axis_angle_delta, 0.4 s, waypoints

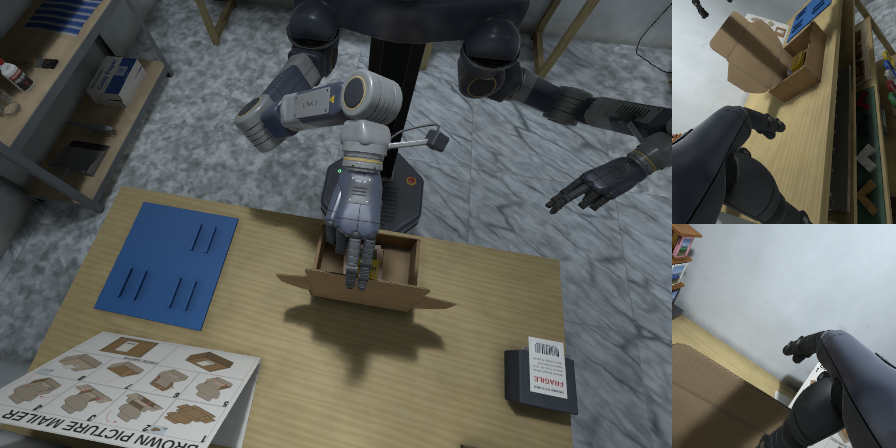R 630 -12 1158, 36 1 -93, 93 1 36, 96, tips 15 -12 123, 24 106 124, 6 106 125, -10 41 66, -21 39 60. L 358 463 961, 28 -14 -95, -45 86 -25, 96, tips 15 12 123, 24 -106 124, 6 -106 125, -10 -40 66, -21 -39 60. Base. Camera 795 -12 1668, -38 -9 -92, -18 98 -2

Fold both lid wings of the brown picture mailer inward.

right position: -0.3 -0.2 -0.1; rotation: -0.40 0.86 -0.32 1.6; gripper: 9.6; thumb: 0.0 0.0 0.0; middle: 0.0 0.0 0.0; ring: 0.0 0.0 0.0; little: 0.0 0.0 0.0
left position: 0.0 0.0 0.0; thumb: 0.0 0.0 0.0; index: 0.0 0.0 0.0; middle: 0.0 0.0 0.0; ring: 0.0 0.0 0.1; little: 0.0 0.0 0.0
base: 0.0 0.0 0.0
